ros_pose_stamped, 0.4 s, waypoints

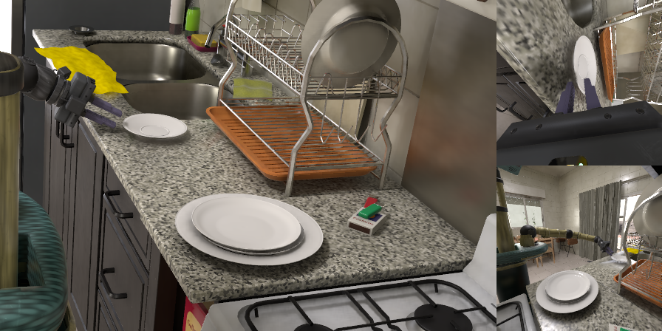R 629 -393 35, -16 -89 -42, -8 -41 91, 20. Camera -1090 86 719, 83 -40 -40, -38 -92 12
pose: {position: {x: 0.6289, y: -0.3926, z: 0.0348}, orientation: {x: 0.838, y: -0.080, z: -0.047, w: 0.537}}
gripper: {position: 0.0196}

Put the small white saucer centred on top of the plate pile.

pose: {position: {x: 0.6256, y: -0.4179, z: 0.0244}, orientation: {x: 0.840, y: -0.077, z: -0.047, w: 0.535}}
